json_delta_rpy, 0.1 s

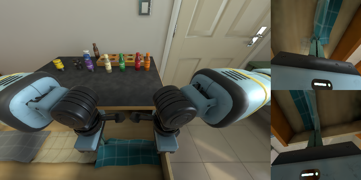R 356 -81 820, -2 0 -100, 100 0 -2, 2. L 358 128 819, -1 1 -100, -100 0 1, 3. Base. Head 0 42. Camera 235 1 1187, 74 0 -67, 0 -100 0

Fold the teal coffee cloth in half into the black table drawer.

{"right": {"position": {"x": 6.6, "y": -0.1, "z": -6.0}, "grip": 0.00}, "left": {"position": {"x": 6.7, "y": 0.1, "z": -6.7}, "grip": 0.00}}
